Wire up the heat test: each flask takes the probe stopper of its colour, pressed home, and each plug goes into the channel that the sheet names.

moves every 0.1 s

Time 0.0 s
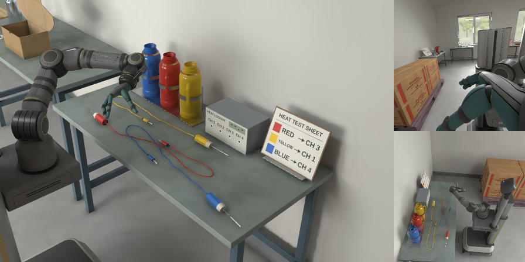C532 R437689584528563427410490457081t513490603i518589604m503590605e369668639

hold
B502497500
B506491500
R502500499 B511481500
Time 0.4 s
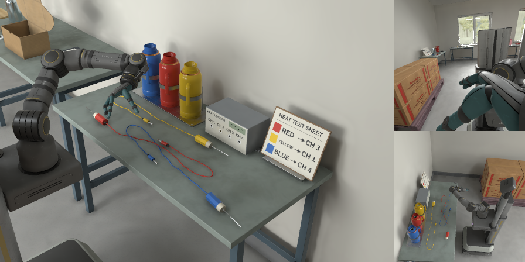C532 R440689584528563427410490457081t513490603i518589604m503590605e371668639

B517472500
B522463500
B527456499
B530450499
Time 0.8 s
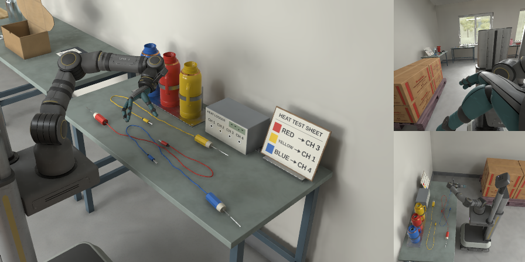C532 R458689577528563427410490457081t513490603i518589604m503590605e388668633

B533446500
B534442500
B535441500
B535442499
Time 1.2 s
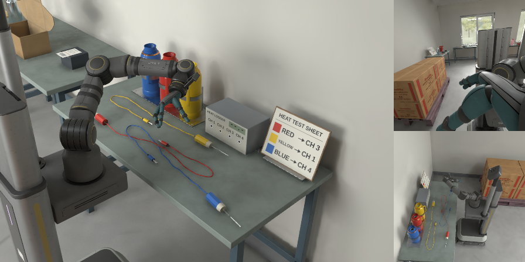C532 R482689569528563427410490457081t513490603i518589604m503590605e414668625

B534444499
B532447500
B529453500
B524459500
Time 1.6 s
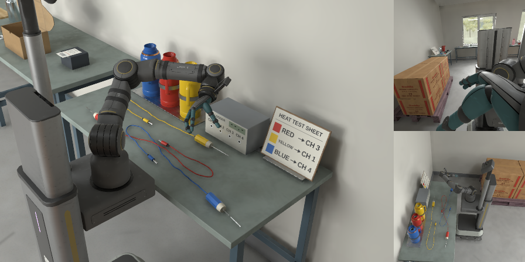C532 R510689560528563427410490457081t513490603i518589604m503590605e439668617

B520467500
B515476500
B509485500
hold
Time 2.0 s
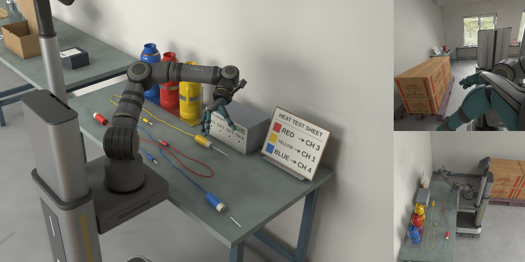C532 R520689557528563427410490457081t513490603i518589604m503590605e452668612

hold
hold
hold
hold
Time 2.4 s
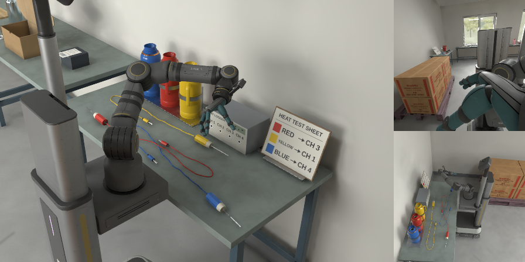C532 R519689557528563427410490457081t513490603i518589604m503590605e452668612

hold
R501499501500499500500
R501496503501498499500
R501492506502495499500
R501487509504492498500
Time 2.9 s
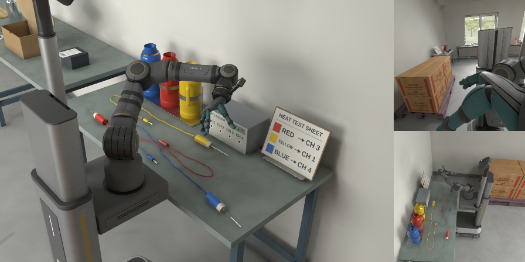C532 R520688558529563428411491456081t513490603i518589604m503590605e451668612

R502482512505489497500
R502477515507486497500
R501473518508484496500
R500469521509481496500
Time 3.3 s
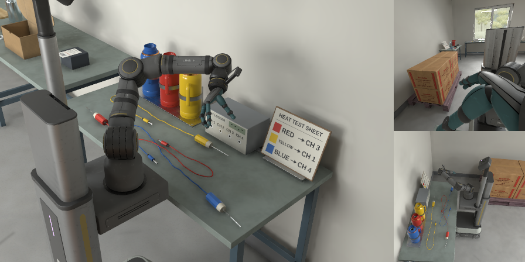C532 R520683562539566436416496445081t513490603i518589604m503590605e444663610

R499465522510478495500
R498462522511475496500
R497461521512473496500
R497460519513471497500
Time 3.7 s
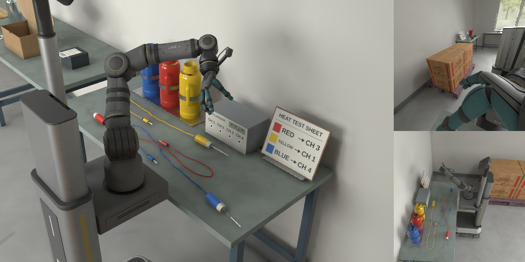C532 R520672570556570455432507427081t513490603i518589604m503590605e434657604

R498460517514470497500e468474463
R499461514514469498500e472473456
R502464511514467499500e477472451
R505470508513467501500e483474447
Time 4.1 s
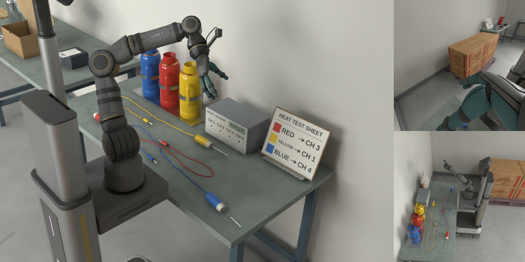C532 R520658577568572490463523410081t513490603i518589604m503590605e424648592

R510476506512466502500e491475445
R516484506511466503500e500478445
R522492507510465505500e510480446
R528502510509465506500e519483450
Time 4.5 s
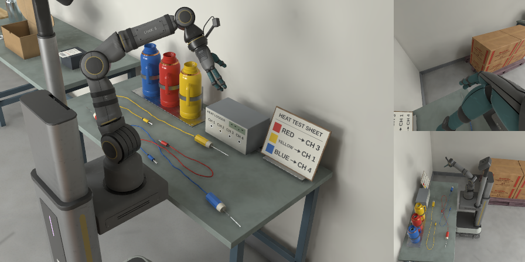C532 R523652580563573525497534406081t513490603i518589604m503590605e423641575

R533513515506465508500e528485455
R536523521503466509500e536489463
R537534529500466509500e542492472
R537543537497466510500e546496482
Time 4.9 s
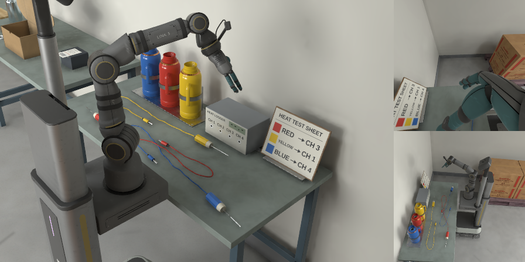C532 R533657586542576549528540413081t513490603i518589604m503590605e433637562

R534552544494466509500e548499493
R530558550491466509500
R524563555487466507500
R517565559484466506500e540508525
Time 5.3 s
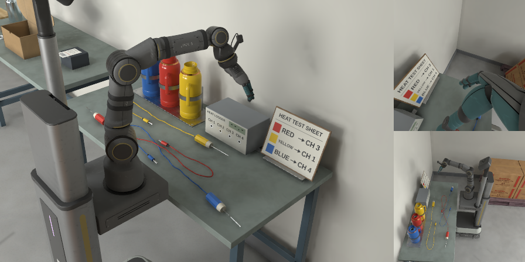C532 R542674600515584552554537425081t513490603i518589604m503590605e448637561

R510566561482466504500e534511533
R503565562480466502500e526513542
R496563561478465500500e518516547
R491558559477466498500e509517549
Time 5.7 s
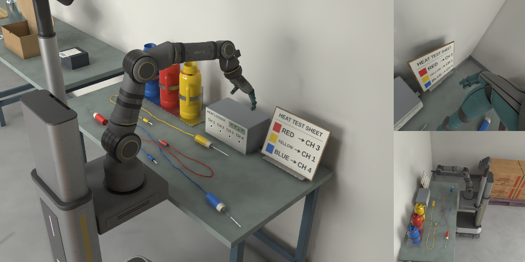C532 R544693616497592539575528440081t513490603i518589604m503590605e458641572

R487551556477466496500e501518549
R484544553477467494500e493518548
R482537550477468492500e486519546
R480530547477469490500e480519543
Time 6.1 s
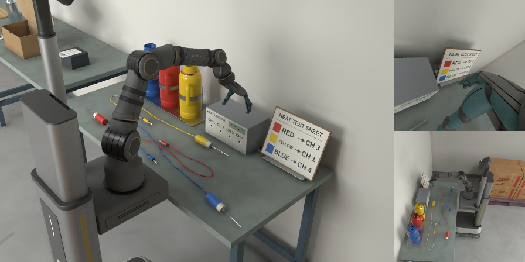C532 R540709633491599512593513466081t513490603i518589604m503590605e458646587

R479523545479471489500e476519539
R478517542480472489500e473518534
R478511539482474488500e471518529
R478506536483476488500e471517525
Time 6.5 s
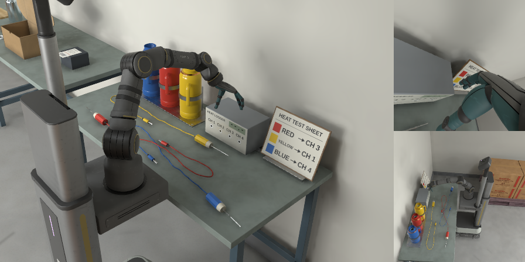C532 R533717648504599485600496500081t513490603i518589604m503590605e450652599

R479502533485478488500e471515520
R480500530487481489500e473513517
R482498526489483491500e476512513
R484497522491486492500e479510510
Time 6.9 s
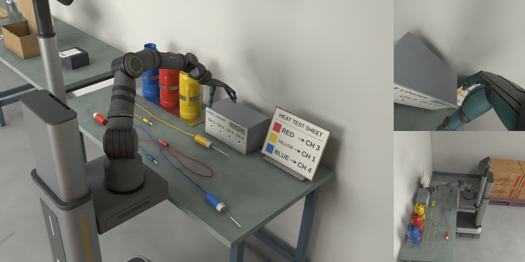C532 R527718656519594473597486521081t513490603i518589604m503590605e441657605

R487496518493489493500e483508507
R490497513495492495500e487506505
R494498508497495497500
R497499504498497498500
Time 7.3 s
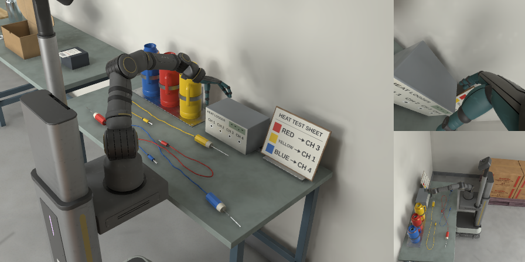C532 R523717662530590469592481534081t513490603i518589604m503590605e437659607

hold
hold
hold
R490500494500497500500t500502501i500498501m500497500
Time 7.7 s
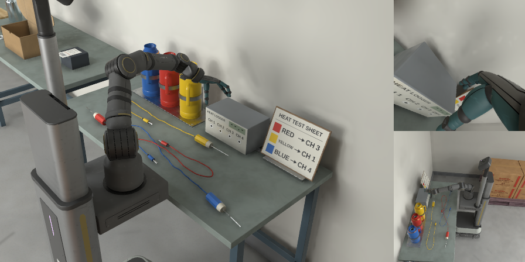C532 R523717662531590468591481535081t513490603i518589604m503590605e436659607

R478501487500494501500t500508501i500492501m500492500
R461506481500490501500t500511501i500489501m500488500
R450512478500488501500t500513500i500488500m500488500
R444524484499486502500t500511500i500489500m500488500
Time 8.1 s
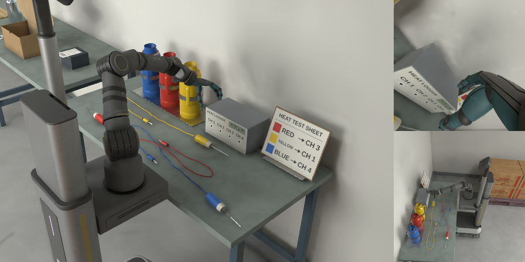C532 R513718658534590471588481543064t513501605i518577606m503578605e429653600

R445536494499485502500t500502500i500499500m500499500
R454548506499484502500t500514500i500491500m500494500
R466556516499484502500t500504500i500498500m500498500
R480560521499484501500t500504500i500497500m500495500
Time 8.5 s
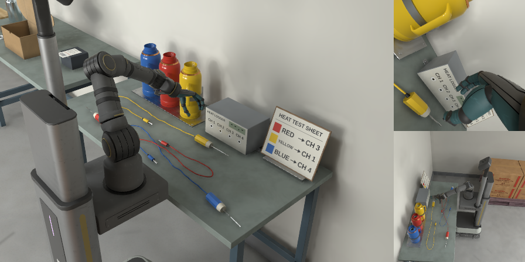C532 R499729658536590476581482556048t513510605i518570606m503572605e420654598

R491561522499485501500t501511498i500493499m500495499
R500553516499489501500t502527494i500482497m500490498
R505541509t500497500i500501500m500499500
R505526503500497501500i500507501
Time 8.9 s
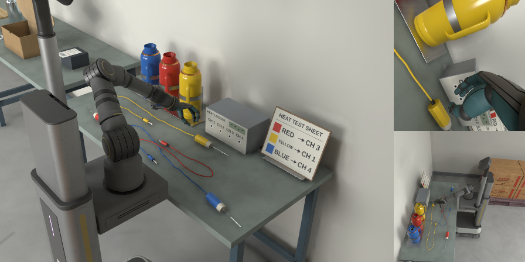C532 R496748665539590480572484568022t514526602i518559604m504564604e418664606

R504513501m500504501
R502505500i500503500
hold
hold
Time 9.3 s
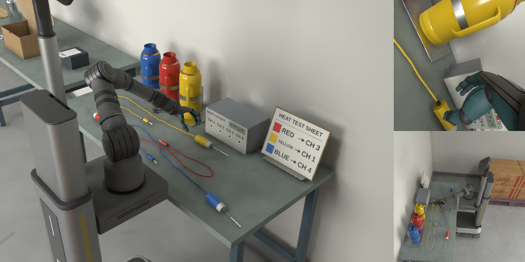C532 R497751665539590481571484569045t513511604i518568605m503568605e418667608

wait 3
R501499499
R502499499
hold
hold
R501499500
hold
hold
R504508498
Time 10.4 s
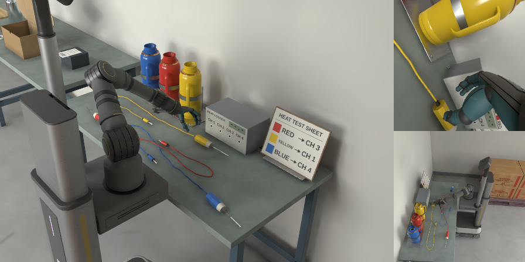C532 R497751665539590481571484569045t513510604i518568605m503568605e418666608

R508516496500499501500
R511523494
R512524494
R512523494
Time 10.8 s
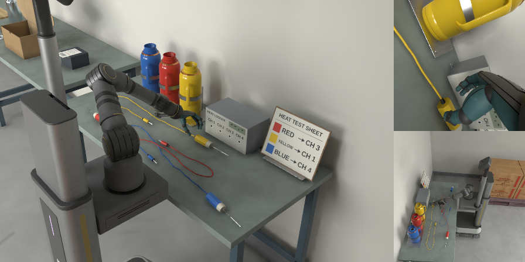C532 R500757664538590481571485569045t513510604i518568605m503568605e418671611

R511521495
R509518495
R507516496
R505510497
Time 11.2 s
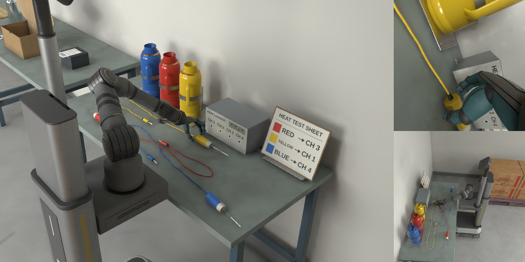C532 R502763662538590481571485569045t513510604i518568605m503568605e418676614

R503506498
R502502499
hold
hold
Rt500504500i500497500m500497500
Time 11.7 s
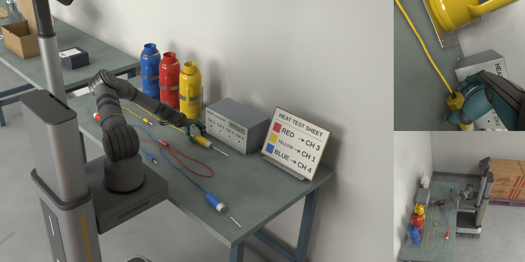C532 R503765662538590481571485569045t513510604i518568605m503568605e418677614

Rt500506500i500495500m500495500
Rt500506500i500495500m500495500
Rt500505500i500495500m500495500
Rt500504500i500495500m500495500
